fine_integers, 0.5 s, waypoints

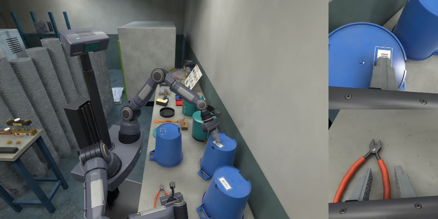R 428 -154 28, -39 61 -68, 85 53 -1, 36. L 657 114 259, 54 -42 -73, -61 -79 0, 0. Base. Camera 546 -633 908, -23 81 -54, 96 28 0
42825,-15365,2797,-11515,-20810,-4891,3576,65667,11369,25933,25761,-8766,10086,0,0,0,0

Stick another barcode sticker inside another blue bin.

42804,-15349,2817,-11528,-20818,-4878,3576,64865,12013,24897,25758,-8760,10076,4,-8,12,1
